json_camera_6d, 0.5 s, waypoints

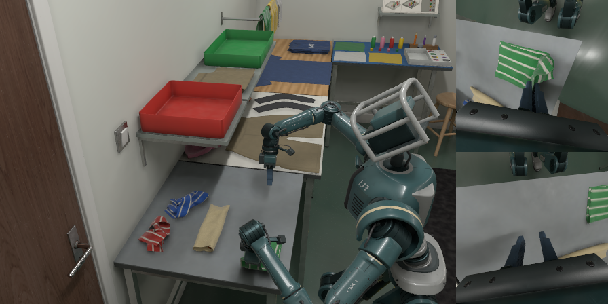R 173 119 1734, 1 96 28, -15 28 -95, 30. L 98 350 1402, 14 55 83, -20 83 -52, 3. Base. Camera 1095, -3 -86 -51
{"right": {"position": [0.173, 0.119, 1.734], "rotation": [0.988, 0.034, -0.150, -0.154, 0.283, -0.947], "gripper": 0.030}, "left": {"position": [0.098, 0.350, 1.402], "rotation": [0.971, 0.091, -0.222, -0.196, 0.832, -0.520], "gripper": 0.003}, "base": [0.000, 0.000, 0.000]}

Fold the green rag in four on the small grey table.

{"right": {"position": [0.174, 0.119, 1.734], "rotation": [0.988, 0.033, -0.150, -0.154, 0.283, -0.947], "gripper": 0.030}, "left": {"position": [0.108, 0.319, 1.433], "rotation": [0.972, 0.089, -0.216, -0.221, 0.647, -0.729], "gripper": 0.000}, "base": [0.000, 0.000, 0.000]}
